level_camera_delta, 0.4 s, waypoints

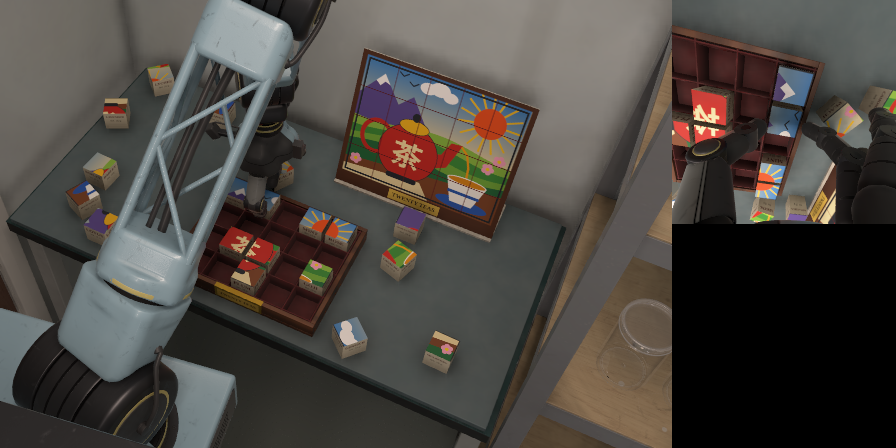R -57 1161 951, 0 100 1, 26 -1 96, 47, tips 0 -36 176, 30 113 166, 0 35 179, -30 114 166. Base. Camera 1242, 5 79 61, 100 -6 0

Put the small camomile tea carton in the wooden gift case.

R504476551501450495510t500494500i500510492m500505500r500510492 B500500500
